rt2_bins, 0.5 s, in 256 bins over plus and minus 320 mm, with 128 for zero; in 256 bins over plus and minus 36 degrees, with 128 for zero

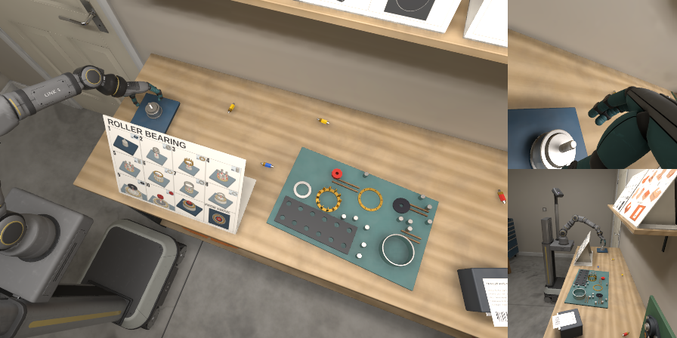R 599 -142 975, 0 -2 -100, 66 -75 2, 64, tips 13 0 105, 18 77 106, 3 77 106. Base. Camera 175 -744 1871, 32 18 -93, 36 -93 -5

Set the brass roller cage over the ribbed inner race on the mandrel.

0 123 110 139 128 128 128 0 128 126 127 128 130 127 128 131 128 128 128 128
